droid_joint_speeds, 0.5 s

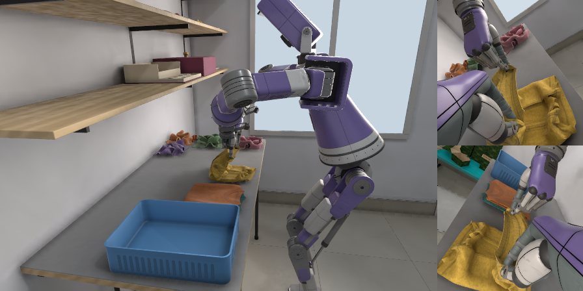R joints 110 58 -114 123 80 -31 -11, 381 -104 125, 0 0 -100, 27 96 0, 0, tips 16 41 123, 18 55 125, 7 45 63, -10 43 56. L joints 118 44 -124 119 81 -25 -5, 386 45 126, 0 -1 -100, -17 99 -1, 0, tips 15 -40 123, 16 -55 125, 7 -45 62, -10 -43 56. Torso joints 453. Base. Camera 191 1211 569, 20 -93 -32, -98 -20 -3

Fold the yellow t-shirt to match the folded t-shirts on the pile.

[-0.14, 0.03, -0.02, 0.08, -0.32, 0.05, 0.20, 1.00, 0.000, 0.000, 0.000, 0.000, 0.000, 0.000, 0.000, 0.000, 0.000, 0.000, 0.000, 0.000, -0.16, 0.04, 0.01, 0.08, -0.39, 0.00, 0.26, 1.00, 0.000, 0.000, 0.000, 0.000, 0.000, 0.000, 0.000, 0.000, 0.000, 0.000, 0.000, 0.000, 0.000, 0.000, 0.000, 0.000]
